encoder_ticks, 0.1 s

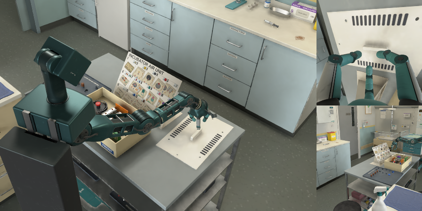R joints 29 58 39 -13 -47 -155, 682 -344 112, 23 -7 -97, -66 72 -21, 43, tips 0 -30 152, 26 15 152, -26 15 152. Torso joints 694. Base. Camera -618 -564 1308, 72 25 -65, 36 -93 4
2377,2713,2497,1905,1516,279,43,0,-30,152,26,15,152,-26,15,152,694,0,0,2048

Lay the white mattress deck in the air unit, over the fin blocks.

2378,2713,2504,1906,1509,277,44,0,-30,152,26,15,152,-26,15,152,667,0,0,2048
